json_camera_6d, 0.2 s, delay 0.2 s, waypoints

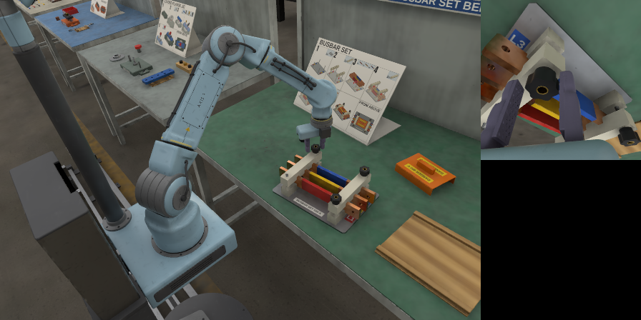R 268 -49 1142, 12 76 63, 97 -22 7, 40. Camera 824, -12 -77 -63
{"arm": {"position": [0.268, -0.049, 1.142], "rotation": [-0.194, -0.607, 0.771, 0.974, -0.216, 0.075], "gripper": 0.040}}

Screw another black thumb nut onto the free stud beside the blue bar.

{"arm": {"position": [0.258, -0.056, 1.152], "rotation": [-0.899, -0.185, 0.396, 0.420, -0.616, 0.666], "gripper": 0.040}}
